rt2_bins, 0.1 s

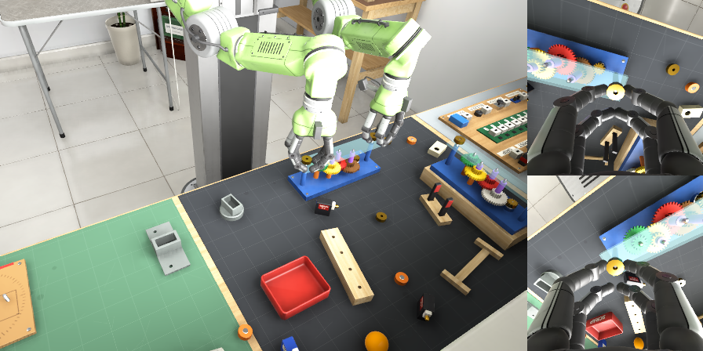R 440 -76 101, 5 -2 -100, 47 88 0, 20, tips 19 -17 147, 18 19 146, -18 9 144, -18 -9 144. L 443 146 99, 5 1 -100, -23 97 0, 19, tips 19 18 147, 18 -17 146, -18 -7 142, -18 6 143. Base. Camera 952 -526 688, -61 39 -69, 50 87 6

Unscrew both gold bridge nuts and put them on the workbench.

0 128 131 128 128 128 172 246 128 128 128 128 128 128 128 128 128 128 128 128 126 130 128 128 128 173 247 128 128 128 128 128 128 128 127 128 128 128 128 128 128 128
